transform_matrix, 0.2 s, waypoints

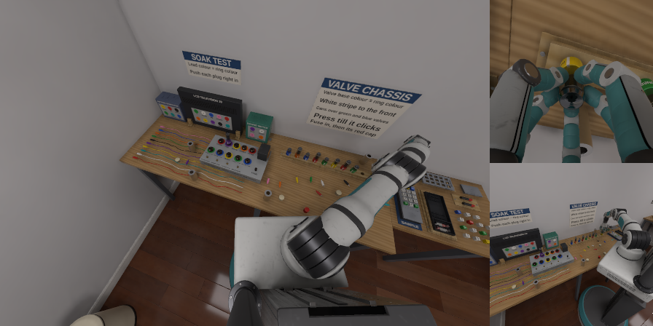R 477 -608 73, 0 0 -100, 84 55 0, 21, tips 0 -19 146, 18 -6 147, 11 15 146, -11 15 147, -18 -5 147. Base. Camera 12 181 902, 55 -1 -84, -2 -100 0
matrix: -0.549 0.836 0.002 0.477 0.836 0.549 0.001 -0.608 0.000 0.002 -1.000 0.073; gripper: 0.021; thumb: 0.000 -0.019 0.146; index: 0.018 -0.006 0.147; middle: 0.011 0.015 0.146; ring: -0.011 0.015 0.147; little: -0.018 -0.005 0.147
base: 0.000 0.000 0.000

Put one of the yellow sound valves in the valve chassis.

matrix: -0.549 0.836 0.001 0.477 0.836 0.549 0.001 -0.608 0.000 0.002 -1.000 0.079; gripper: 0.006; thumb: 0.000 -0.004 0.138; index: -0.004 0.001 0.133; middle: -0.001 -0.001 0.134; ring: 0.003 -0.003 0.133; little: 0.004 0.001 0.133
